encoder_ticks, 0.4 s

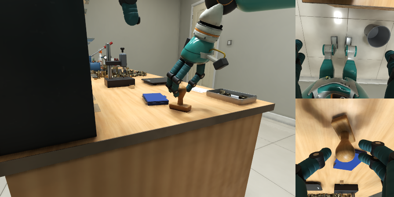R joints 69 91 -37 121 -105 69 132, 533 -313 66, 41 7 -91, -18 98 0, 43, tips 0 -30 145, 12 30 147, -12 30 146. L joints 129 37 -60 109 -72 103 14, 371 -31 210, 0 0 -100, 0 -100 0, 126, tips 0 75 145, 12 -74 147, -12 -74 147. Torso joints 339. Camera 175 -39 158, 88 -40 -27, -41 -91 0
2835,3088,1626,3422,852,2839,3551,43,0,-30,145,12,30,147,-12,30,146,3516,2474,1361,3285,1225,3218,2202,126,0,75,145,12,-74,147,-12,-74,147,339

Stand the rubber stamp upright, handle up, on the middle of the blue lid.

2835,3088,1626,3423,851,2839,3553,32,0,-21,145,12,21,146,-12,21,146,3516,2474,1361,3286,1225,3218,2202,126,0,75,145,12,-74,147,-12,-74,147,339
